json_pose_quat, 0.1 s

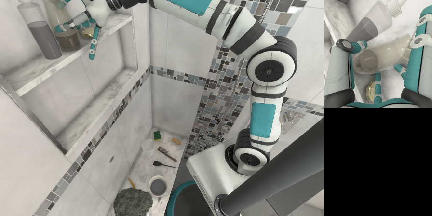R 528 513 1214, 27 89 -37, 96 -30 0, 90, tips 0 -53 147, 113 -37 129, 31 43 147, -31 43 147, -113 -37 129. Camera -66 466 1400, 61 -30 -74, -41 -91 3
{"arm": {"position": [0.528, 0.513, 1.214], "rotation": [0.334, -0.666, -0.490, -0.452], "gripper": 0.090, "thumb": [0.000, -0.053, 0.147], "index": [0.113, -0.037, 0.129], "middle": [0.031, 0.043, 0.147], "ring": [-0.031, 0.043, 0.147], "little": [-0.113, -0.037, 0.129]}}

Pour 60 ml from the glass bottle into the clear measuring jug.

{"arm": {"gripper": 0.086, "thumb": [0.000, -0.050, 0.147], "index": [0.113, -0.036, 0.129], "middle": [0.029, 0.041, 0.147], "ring": [-0.029, 0.041, 0.147], "little": [-0.113, -0.036, 0.129]}}
